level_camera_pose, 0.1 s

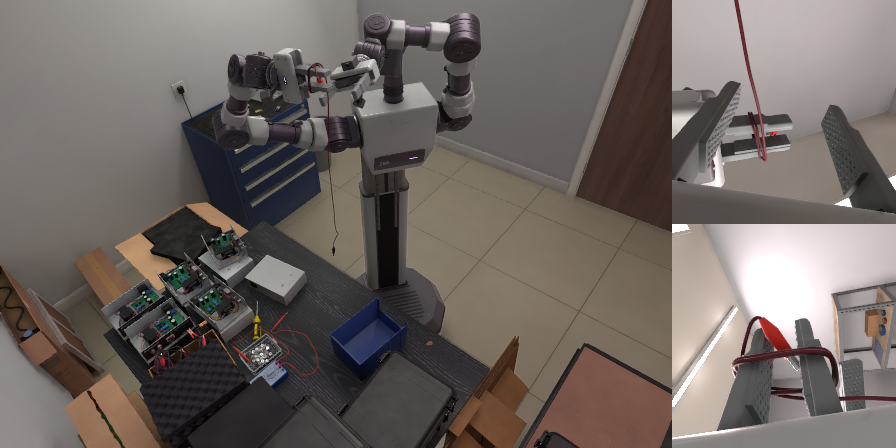R -50 406 873, 78 -12 -62, 8 99 -9, 21. L -37 473 926, -36 0 -93, 90 -28 -34, 75. Camera 2102, -6 68 73, 100 9 0
R488602468578488438508599491021 L491618481464500407590472466075

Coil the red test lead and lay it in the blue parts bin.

R492597472584483448514599491021 L487622477447501415584488447075
